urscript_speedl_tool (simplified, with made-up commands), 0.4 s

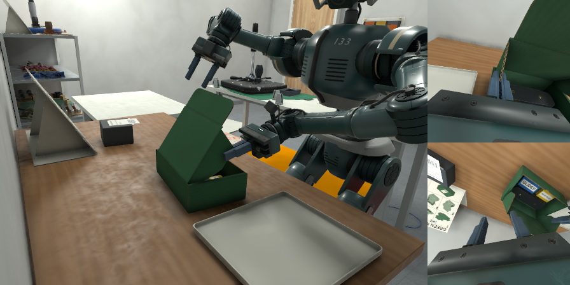R -49 124 911, -46 84 -28, 86 34 -38, 50. L 41 267 654, -85 27 -45, -47 -1 88, 2. Base. Camera 399, 1 34 94, 100 -3 0

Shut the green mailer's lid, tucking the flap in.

right: speedl(in_tool([-0.166, 0.005, -0.006, -0.28, 0.21, -1.16]), a=5)
right: rq_move(128)
left: speedl(in_tool([0.000, 0.000, 0.000, 0.00, 0.00, 0.00]), a=5)
left: rq_move(254)
set_base([0.000, 0.000, 0.000])
